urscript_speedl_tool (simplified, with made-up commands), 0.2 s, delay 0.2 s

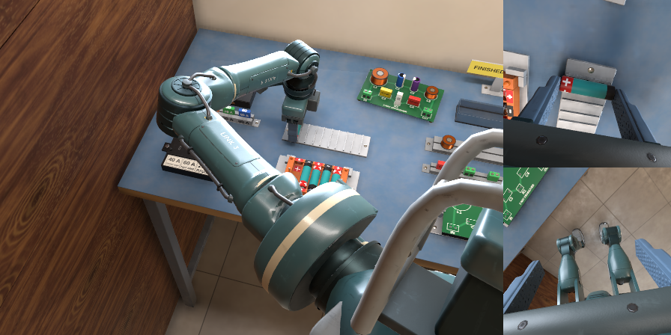R 456 747 323, 0 100 0, 65 0 -76, 110. L 71 946 776, 0 100 1, 29 -1 96, 64. Base. Camera 1827, -3 82 57, 100 4 0

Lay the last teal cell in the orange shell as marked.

right: speedl(in_tool([0.000, 0.000, 0.000, 0.00, 0.00, 0.00]), a=5)
right: rq_move(0)
left: speedl(in_tool([-0.007, -0.019, -0.071, 0.00, 0.01, -0.51]), a=5)
left: rq_move(136)
set_base([0.000, 0.000, 0.00])
